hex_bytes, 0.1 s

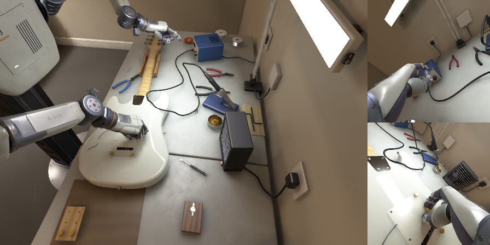R -182 637 430, 0 100 -1, 94 1 33, 17, tips 15 31 124, 24 63 125, 6 63 125, -10 40 66, -21 39 60. L -79 578 938, 36 93 9, -90 37 -22, 0, tips 33 -78 94, 29 -110 121, 5 -40 64, -10 -37 59, -22 -37 54. Base. Camera 716, 0 79 61, 100 0 0

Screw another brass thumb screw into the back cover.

8008008007FD8026EFD21800800800800800800800800800800800800800800800800800800800800800FFF800800800800800800800800800800800800800800800800800800
